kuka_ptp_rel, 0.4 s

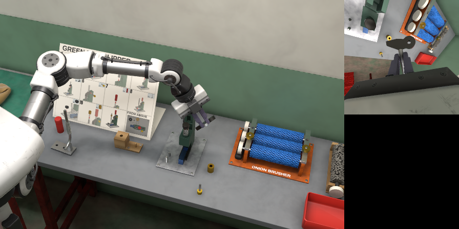R joints -29 106 91 93 -106 -60 61, 801 -265 230, 22 -43 -88, 78 -46 42, 11. Torso joints 605. Base. Camera -159 -794 1291, 60 41 -69, 57 -82 1

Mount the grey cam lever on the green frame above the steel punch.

PTP_REL {A1 -7.09, A2 -2.71, A3 -4.06, A4 -2.43, A5 -9.64, A6 0.87, A7 -14.67}
GRIP(0.2)
SET_torso({t1 -1.1})
